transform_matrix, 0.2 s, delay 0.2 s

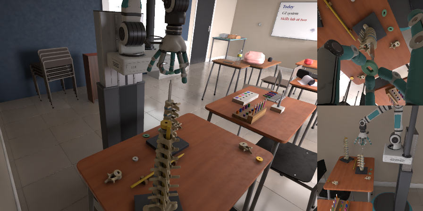R 416 -19 358, 1 -1 -100, -17 99 -1, 29, tips 0 -24 132, 94 -30 143, 13 18 132, -13 18 132, -94 -30 143. Base. Camera 981 -492 574, -72 54 -44, 58 81 5
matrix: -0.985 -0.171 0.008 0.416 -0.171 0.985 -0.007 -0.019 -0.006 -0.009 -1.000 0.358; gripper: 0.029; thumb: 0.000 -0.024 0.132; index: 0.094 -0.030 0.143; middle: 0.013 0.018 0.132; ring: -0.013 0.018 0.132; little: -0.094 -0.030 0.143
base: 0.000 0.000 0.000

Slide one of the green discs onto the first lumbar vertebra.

matrix: -0.993 -0.119 -0.002 0.414 -0.119 0.993 0.000 -0.011 0.002 0.000 -1.000 0.348; gripper: 0.015; thumb: 0.000 -0.021 0.130; middle: 0.012 0.015 0.131; ring: -0.012 0.016 0.131
